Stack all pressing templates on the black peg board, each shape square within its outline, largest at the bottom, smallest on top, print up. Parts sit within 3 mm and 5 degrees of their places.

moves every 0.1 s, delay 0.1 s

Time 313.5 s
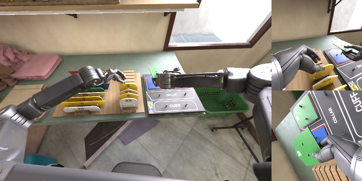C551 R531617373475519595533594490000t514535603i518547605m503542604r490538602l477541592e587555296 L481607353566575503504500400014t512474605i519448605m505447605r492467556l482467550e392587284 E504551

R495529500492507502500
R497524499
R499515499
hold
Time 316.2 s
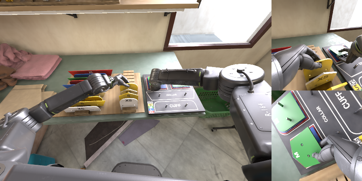C551 R529634373488552585536582455000t513535603i518546605m503543605r489540603l477541592e573561302 L486617353566575503505500400001t513468605i520454606m505454606r492467555l482467550e396592285 E504551

R500501501484500499500r502494497l501499499 Lt505463479i496515492m498517490r500500498l501500498
R500501500486500500500t499523489i499483492m501492496r502495497l501499499 L501499499t506461475i496517491m498518489r500500498
R500501500490500500500t499509497i500494498m500497499r501498499l501498499 L501492499i495517491m498519488r500500498l501500498
R500501500493500500500t500501500i500501501m500501500r499500500l501499500e490499502 L501483500t505461475r500500498l500500498
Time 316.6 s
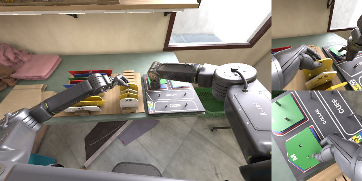C551 R529634373488565575536573442000t513533603i517545604m504543605r489541603l476544593e569561303 L486617353566575503505500400000t513465605i522455605m506455605r492466553l483467548e397592285 E504551

R501501500495500500500t500500499i501502501m499502500r499501500l501500500 L499470500r500500498l500500498
R501500500496500500500t500501499i500503500m500503500r500502500l500501500 L495462499t506462476r500500498l500500498
R501499500496500500500t499501499i500502499m500503500r500503500l500501500 L482460498
R500499499t499498499i500504499m500506500r500506500l501505499 L470462499500501499500r500500498l500500498
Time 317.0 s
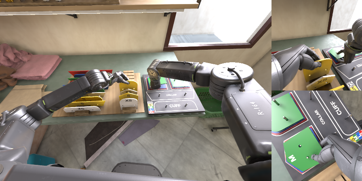C551 R529635373488569572536570439005t513530604i518549605m504545605r489543603l476545593e568561304 L485608353566575503505500400000t512465605i519454605m505455605r492466551l483467546e394588286 E504551

R498499493t499497500i500504500m500506500r500509500l501509499 L473464506500502493500
R495499486499500500500t499496501i500504500m500505500r501509500l502509499 L488464515500503486500
R495498481t500498501i500503500r501505499 L513467523500503480500r499499498l500499499
R495499478l500502500 L533470528500503477500
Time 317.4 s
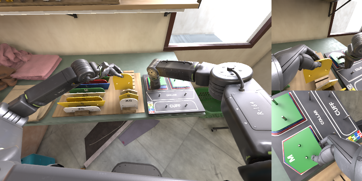C551 R529635371488570570536569437012t512527603i518553605m504550605r489551603l477553592e568560303 L478598355570571502503500400000t512465605i519454605m505455605r492466549l482467544e390582284 E504551

R497500478 L543474527498503476500
R499498479 L543478524497504476500
R499487485i500499500l500499500 L538481519495504476500
R500473491i500497500 L533484515494504476500i496518490r500499499l500499499
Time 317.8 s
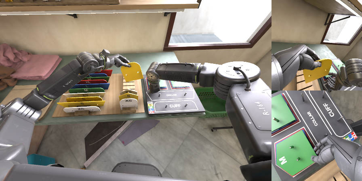C551 R527635364488570570536569437015t513526604i518555605m504552605r490552602l477555592e572558302 L491587364588548496498496400000t512465605i519454605m505455605r491465548l482466543e401586292 E504551

R503459496503498500500 L529486512492504476500
R506453497506495500500e518472494 L526488510491504476500
R512457498512492500500 L523489508491504477500
R516467498516489499500t500496500i500504500m500504500r500504500l500504500 L522490507491504477500
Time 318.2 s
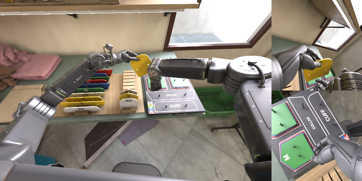C551 R527624362486568572537571440013t513526604i518552605m504552605r490552602l477554592e576553301 L500582368596525489491489401000t513465605i521455605m505455605r491465547l482465543e407589295 E504551

R519476498519487499500t500495500i500505500m500506500r500506500l500506500 L520490506490504478500
R519482497521487499500 L519491505489505478500
R519485497521486499500 L518491504489505478500
R517487496521486498500 L517492503490505478500
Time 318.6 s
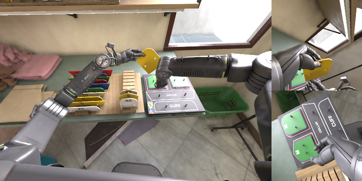C551 R532614362477553581545580460022t513522604i518556605m504557605r490557602l477559592e586547296 L507578370598499482482481403000t513465605i521455605m505455605r492465547l482465542e416595297 E504551

R516488496521486497500 L515493502491504480500
R515488496522487497500 L513494502491504483500
R513488495522487496500 L510495501493503487500
R512489495522488496500 L507496500495502490500
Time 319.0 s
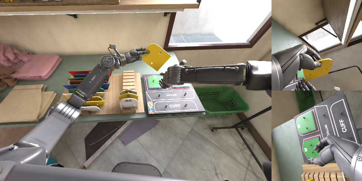C551 R537610362465534587552585488024t513521604i518557605m504558605r490558602l477560592e596547290 L512575372594474478472476407000t513465605i521455605m505455605r492465547l482465542e426600296 E504551

R511490495522488495500 L503497499497501494500
R510490495522489494500 L501498499
R509490495522489494500
R508490494522489494500
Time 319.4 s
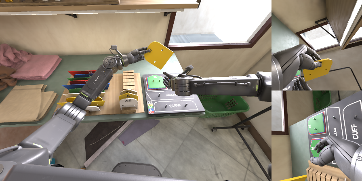C551 R541606361454514588556581516024t513521604i518557605m504558605r490558602l477560592e603550284 L513574372591465478468474409000t513465605i521455605m505455605r492465547l482465542e430602296 E504551

R507491494522489493500
R507491494523489493500
R506491495523489493500
R506491495523490493500
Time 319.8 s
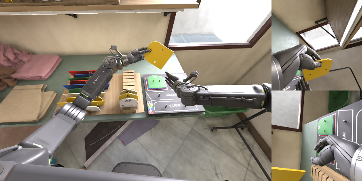C551 R543602359444497583559569542024t513521604i518557605m504558605r490558602l477560592e608555278 L513574372591465478468473409000t513465605i521455605m505455605r492465547l482465542e430602296 E504551

R506492495523490493500
R505492495523490492500
R505491495522490492500
R504491495522490492500e503509494 Li494518490m498518489r500499500
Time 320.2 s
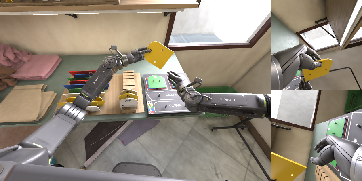C551 R545598357433481571557548567024t513521604i518557605m504558605r490558602l477560592e612562272 L513574372591465478468473409000t513465605i521455605m505455605r492465547l482465542e430602296 E504551

R503490496523490493500
R502490496523490493500
R499488498522490493500
R497488499521491493500
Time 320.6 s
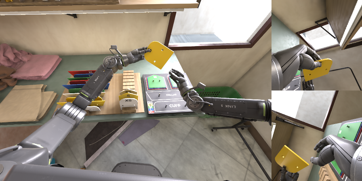C551 R546595356423471557552524582024t513521604i518557605m504558605r490558602l477560592e612564271 L513574372591465478468473409000t513465605i520455605m506455605r492464547l482465542e430602296 E504551

R492488501518492494500
R489488502514494496500
R491491502508496497500
R494495501
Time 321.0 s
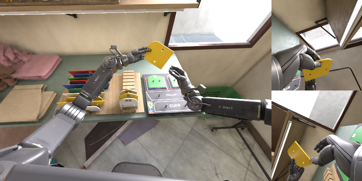C551 R543591356417466544546504589024t513521604i518557605m504558605r490558602l477560592e610565273 L513574372591465478468473409000t513465605i520455605m506455605r492464547l482465542e430602296 E504551

hold
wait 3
R499499499
R498499499
L498498498
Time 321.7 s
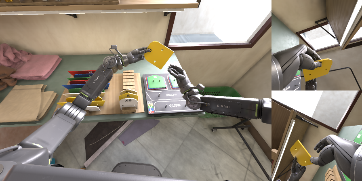C551 R543590356416467543545502589024t513521604i518557605m504558605r490558602l477560592e610565273 L513574372591465478468473409000t513465605i520455605m506455605r492464547l482465542e430602296 E504551

hold
hold
L499499499
hold
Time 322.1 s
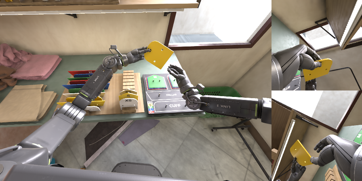C551 R542590356416467543545502589024t513521604i518557605m504558605r490558602l477560592e610565274 L513574372591465478468473409000t513465605i520455605m506455605r492464547l482465542e430602296 E504551

hold
R492496503501501501500
R484493507502501502500
R475489512e483502520
R470487514502500501500t500502500i500498500m500497500r500497500l500498500e481500522
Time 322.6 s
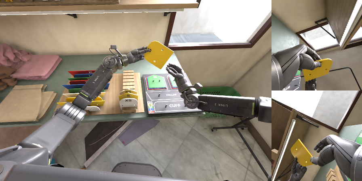C551 R539589359417465543545502589024t513521604i518557605m504558605r490558602l477560592e608566277 L513574372591465478468473409000t513465605i520455605m506455605r492464547l482465542e430602296 E504551

R471487513501500501500t500504500i500496500m500495500r500495500l500495500e482499520
R476489510e485499516
R485492506t500504500i500496500m500495500r500495500l500495500 Lt507462476i495519490
R492496502t500503500i500496500m500495500r500495500l500494500
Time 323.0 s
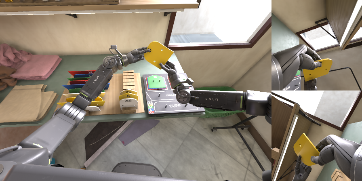C551 R531586363417463543545501589016t513525604i518554605m504553605r490554602l477556592e604566281 L513574372591465478468473409000t513465605i520455605m506455605r492464547l482465542e430602296 E504551

Rt500503500i500496500m500495500r500495500l500494500
Rt500503500i500496500m500495500r500495500l500494500
Rt500503500i500496500m500495500r500495500l500494500
Rt500503500i500496500m500495500r500495500l500494500
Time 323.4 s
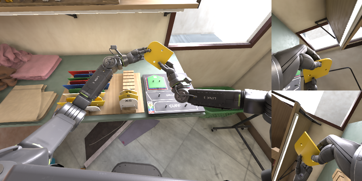C551 R530585363417463543545501589008t513528604i518549605m504547605r489548602l477549592e602566283 L513574372591465478468473409000t513465605i519454605m506455605r492464547l482465542e430602296 E504551

Rt500504500i500496500m500495500r500495500
Rt500504500i500495500
Rt500501500i500499500m500499500r500496500l500498500
Rt501514495i499493497m500497498r500497500l500497500 Lt505470484i497515492m498514492
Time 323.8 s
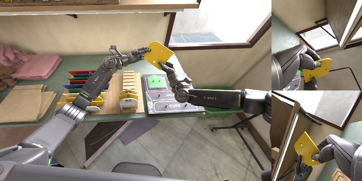C551 R530585363417463543545501589002t513530605i518546606m504543606r489543602l477544592e602566283 L513574372591465478468473409000t513465605i519455605m506455605r492464547l482465542e430602296 E504551

R501500499t503528485i499486492m500493495 L501500499t501489496i499505498m499505498
Rt505536478i499481489m501490494 L502501499t500501500i500499500m500499500
R502501500t505533480 Lt500501500
Rt504532480i497479489m502489494r501494497l500499500 Lt501501500i500498500m500498500
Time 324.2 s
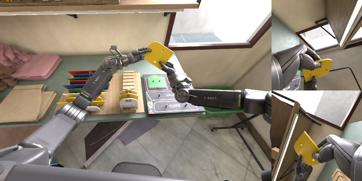C551 R531586363417463543545501589000t514534603i517546605m501542605r489540602l477541592e603566282 L514574372591465478468473409002t512468605i519453605m506453606r492464547l482465542e430602296 E504551

Rt504531481 Lt501501500i500498500m500498500
R499499499t503531481i499478489 L498500499t501506499i500494500m500494499r500501501l500500501
Rr501497499 L489503501t500508499i500493500m500495500
L479507503t500506499i500496500r500502505l500501503
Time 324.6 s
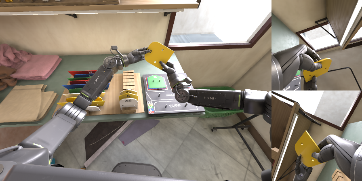C551 R531586363417463543545501589000t515534603i518546605m505542605r490537601l477540592e602566282 L513575372591465478468473409011t513472605i519448605m506449605r492465548l482465543e430602296 E504551

L468513503502501503500t499502500i501499500r500501504l501503504
L462517501503501506500l501502505
R502501499498501501500 L465517494506502511500r500500502l500500503
R505504500496502502500 L473516487508503516500l500500502
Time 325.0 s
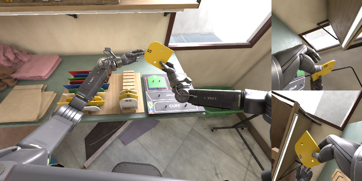C551 R531586363417464543546502589000t515534603i517546605m505542605r490537601l477540592e603566282 L502580373593471476469474409014t512474605i520447605m506447606r492466552l482467548e425603294 E504551

R509507501492504505500 L482514482509504519500r500500502
R512510503489506507500 L488514479510505521500l500500501
R515513504487508508500t501531481i499477488r500499500 L490513478510505521500r500500502l500500501
R516514505485509509500 L491512477510505522500r500500502
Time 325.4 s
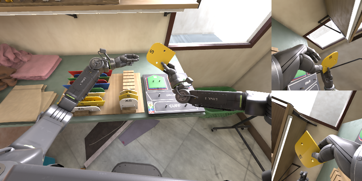C551 R534588364422463550549512586000t515534603i517546605m505542605r490537601l477540592e603566281 L498585368595492471470477407014t512474605i520447605m506447606r492466554l482467549e418601293 E504551

R518515505484509510500 L491511476510503522500
R518515505483509511500 L490511475510502522500
R518515504483510511500 L488510474510501522500
R518515505482510511500 L486510472510500521500
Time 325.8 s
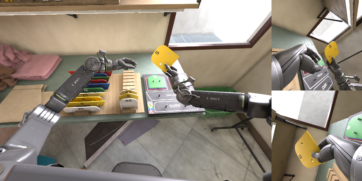C551 R540594367432465564555533577000t515534603i517546605m505541605r490537602l477540592e605567280 L495590360593518469472481406014t512474605i520447605m506447606r492466555l482467550e408597291 E504551

R519515505482511511500 L483509470510497521500
R519515505482511511500 L481509469510495521500
R519514504482511511500t500531481i499477487e501492501 L479508468510492520500e468486479
R518513504482511511500 L477507467509490519500
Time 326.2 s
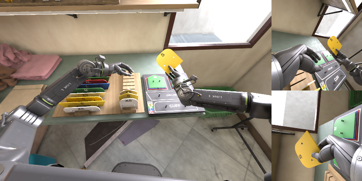C551 R548600369446472579557557559000t515534603i517546605m505541605r490537602l477540592e606566279 L488595350586546478482487403014t512474605i520447605m506447606r492466555l482467550e394589285 E504551

R519513505482511511500 L476509466509488517500
R518513505482512511500 L476513467509488516500
R518512504482512511500 L480522470508489515500
R518512503482512511500 L486529475507490513500
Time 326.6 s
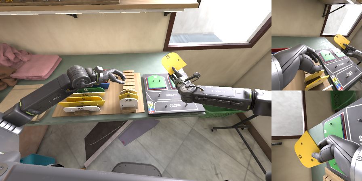C551 R555605372460483590555574538000t515534603i518546605m505542605r490537602l477540592e606563279 L480599341577563495497495400014t512474605i520447605m506447606r492466555l482467550e385586276 E504551

R518511503482513510500 L493531482505493509500
R518510503482513510500t499531481r501499499 L499527490
R517510503482513510500 L501517495
R516510503482513511500
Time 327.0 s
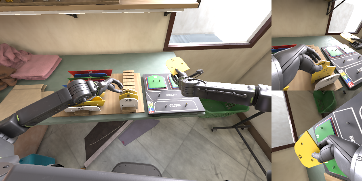C551 R560608373473496596550585518000t515534603i518546605m505542605r490537602l477540592e606561280 L478608337572569503504500400014t512474605i520447605m506447606r492466555l482467550e384589271 E504551

R516512502483513510500r500497498
R515513502483513510500
R515518502483512510500
R514522502484512510500t499531481r501499499
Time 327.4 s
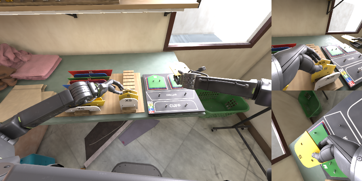C551 R566613374487513598540591494000t515534603i518546605m505542605r489537601l477540592e605558281 L478609336572569502504500400014t512474605i520447605m506447606r492466555l482467550e384590271 E504551

R513529502486510508500
R511533501489509506500
R507531500493506504500
R504525499
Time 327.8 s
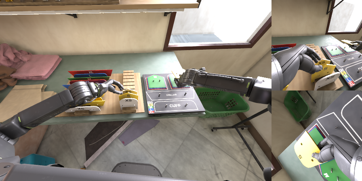C551 R570623375496527596530592476000t515534603i518546605m505542605r490538601l477540592e603559284 L478609336572569502504500400014t512474605i520447605m506447606r492466555l482467550e384590271 E504551

R502515499498501501500
hold
Rt498531482
L500500499
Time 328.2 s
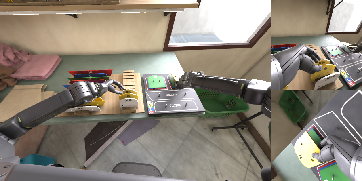C551 R571629375497529596528592473000t515534603i518546605m505542605r490538601l477540592e601562285 L478609336572569502504500400014t512474605i520447605m506447606r492466555l482467550e384590271 E504551

hold
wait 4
L501500499
hold
hold
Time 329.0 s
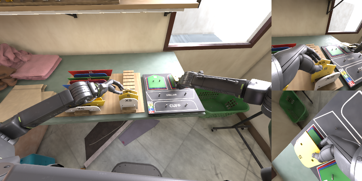C551 R571629375497530595528592473000t514534603i518546605m505542605r490538601l477540592e601562285 L478609336572569502504500400014t512474605i520447605m506447606r492466555l482467550e385590271 E504551

L500499499
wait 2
R500500498499501498500 L501506499
R500500498498501495500 L503513498501499500500
R499501499497501493500 L506519498
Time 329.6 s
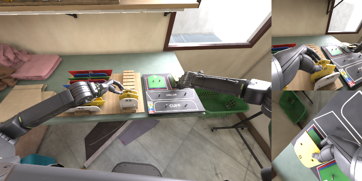C551 R571629375498530595529592472000t514534603i518546605m505542605r490538601l477540592e600562286 L478610337572569502504500400014t512474605i520447605m506447606r492466555l482467550e385591270 E504551

R499502499496501492500 L507521499t500496500i500502500m500503500
R499504499495501494500 L509519499t500494500i500504501m500506500
R499506499494500496500 L509515499
R500505499492500498500 L507510499t500494500i500505500m500506500
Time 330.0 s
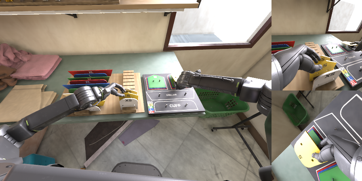C551 R571630375501535594535588467000t514534603i518546605m505542605r490538601l477540592e598561288 L481617336572569503504501400007t512470605i520449606m506451606r492466555l482467550e388595270 E504551

R500503500489500499500 Lt500495500i500507500m500506500
R500502500487500499500t498531481r500499500 Li500507500m500503500
R500501500485500499500 Lt501491497i499504498m499505497
R500502501484500499500 Lt503476489i497510495m498511493r500500498l501500499
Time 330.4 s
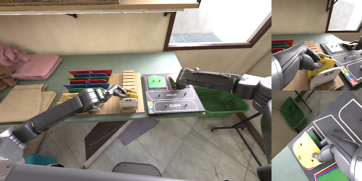C551 R571632375501546589537582457000t514534603i518546605m505542605r490538602l477540592e595561291 L482619337572569504504501400001t513468606i521455606m506455607r492466555l482467550e389597270 E504551

R500501501483500499500t498531482i498477487r501497498e482495512 Lt505465478i495515491m498517489l501500498
R500501500485500499500 Lt506464476i495518490m498518488r500500497
R500501500487500499500t499523489i498482491m499490495r501496498 L500498499t505464476i494519490m499520487l501500498
R500502499490500500500t498509497i499494498m499497499r500498500 L501491499t505464477i493518491r500500498l501500498
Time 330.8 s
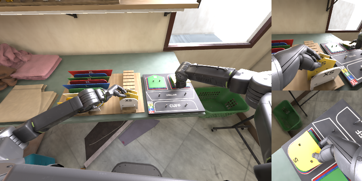C551 R571633375502560580537574444000t514533603i518545605m505542605r490540602l477541592e590559294 L482619337572569504504501400000t513465604i521455605m505455605r492466553l482467548e389597270 E504551

R500502500493500500500t500501499i499501500m500501500r499500500 L501482499m498519488r500500498
R501501500494500500500t499501499i499502500m501502500r500501500l500501500 L499470500r500500498l500500498
R501500499495500500500t499500499i500502500m501503500r500503500 L496462499
R500499499496500500500t499500500i500501500m501503500r500503500l501502500 L485457499r500500498l500500498
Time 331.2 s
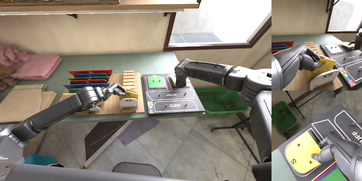C551 R571633375501566575537570439002t515531604i517548606m505543606r489540603l477541592e588559295 L482615337572569504505501400000t512465604i521455605m505455605r492466551l483467546e388595271 E504551

R500499498497501500500t499497500i500503500m501507500r500507500l500505500 L473457497
R500499494t498496501i500503500m500507500r500511500l500511500 L461458496
R501498488499500500500t497495501i500503499m499506500r500509500 L455459497500501499500r500499498l500499499
R501498482t497496501r500506500l500505499 L455458500499501496500
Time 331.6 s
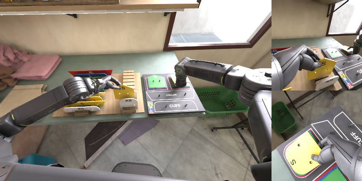C551 R571633374501569573537567436010t514528604i518552606m506549606r490546603l477546592e588559295 L475601336572569504505501400000t512465604i521455605m505455605r492466549l483467544e382585270 E504551

R501499479t499499500m498501500l500504499 L461457504498502492500
R502499480t500501500 L480461510498504486500
R502497482i500499500 L501468516497505481500
R501487488 L522477521496506478500t506464477r499499499l500499500
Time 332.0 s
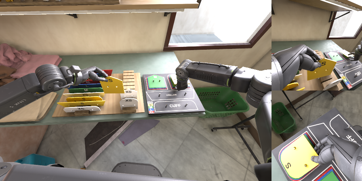C551 R571633368501569573537567436015t512526604i518554605m504552606r489552603l477554591e593558292 L462586338578562500502498400000t512465604i521455605m505455605r492465548l482466543e373570265 E504551

R501475493500500500500i500498500 L535485523496506476500
R498462496502498499500 L542490524495506476500
R497455496506496498500e511476492 L545494524495506476500
R493459494510491496500e512476490 L545496525494506476500
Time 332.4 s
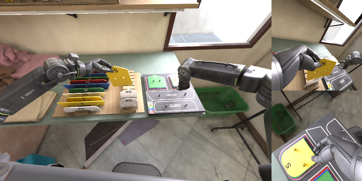C551 R571627366501568573537567436013t512526605i518552605m504552606r489552603l477554591e596555290 L472581344590542492494494400000t512465604i521455605m505455605r491464547l482465543e379578272 E504551

R491468492514488494500t500497500i500503501m500503500r500503500l500503500e513483489 L545499526493505477500
R489478491516486492500t500495500i500506501m500506500r500506500l500506500e512490489 L544501527491505477500
R488484491517485492500i500505500l500505500 L544502528490505478500
R488487491518485492500 L544503529489505478500
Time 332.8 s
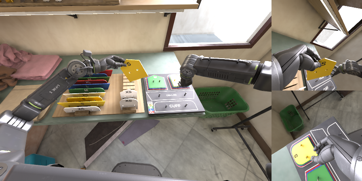C551 R568615364495556583550573453020t512523605i518556606m504555606r489556603l477558592e601548285 L488579354598513482484487402000t512465604i521455605m505455605r491464547l482465543e397594285 E504551

R487488492518485492500 L543504530489505479500
R488489491519485492500 L542505530488505479500
R488490492519485493500 L540505530488505480500
R489491492519485493500 L537505527489505481500
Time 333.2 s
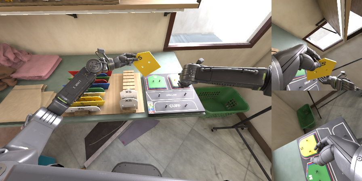C551 R564610362486541590562574475023t512522605i518557605m504558606r489558603l477560591e604548283 L500579363597490476474481405000t512465604i521455605m505455605r491464547l482465543e412600290 E504551

R489491492518485493500 L532505523490504484500
R489491492519485493500 L525505517492503488500
R489491492519485493500 L518504512494502491500
R489491493519485493500 L510502506496501495500
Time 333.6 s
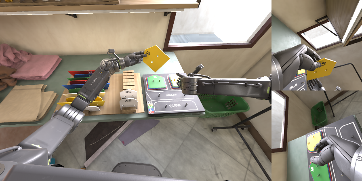C551 R560607360474524593570571502023t512521605i518557605m504558606r489558603l477560591e607550279 L511580371591469473465476410000t512465604i521455605m505455605r491464547l482465543e430603295 E504551

R489492494519485493500
R490493494519485493500
R490493494520485493500
R490493494520485493500
